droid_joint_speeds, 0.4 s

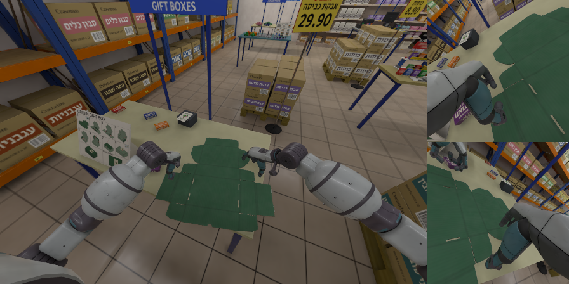R joints 49 48 -50 111 52 -51 3, 646 -132 860, 8 7 -99, 70 71 11, 68, tips 21 -2 153, 21 118 154, 9 55 92. L joints 23 40 -17 120 27 -84 33, 567 276 836, -15 0 -99, -99 -2 15, 25, tips 24 -26 133, 25 -90 135, 9 -54 93. Torso joints 522. Base. Head 8 45. Camera 168 10 1498, 70 10 -71, 14 -99 0

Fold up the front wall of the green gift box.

[0.01, -0.01, 0.00, -0.03, 0.02, 0.01, -0.02, 0.43, 0.000, 0.000, 0.000, 0.000, 0.000, 0.000, 0.000, 0.000, 0.000, 0.02, -0.01, -0.01, -0.02, 0.00, -0.01, -0.01, 0.78, 0.000, 0.000, 0.000, 0.000, 0.000, 0.000, 0.000, 0.000, 0.000, 0.000, -0.178, 0.055, 0.007, 0.00, 0.00]
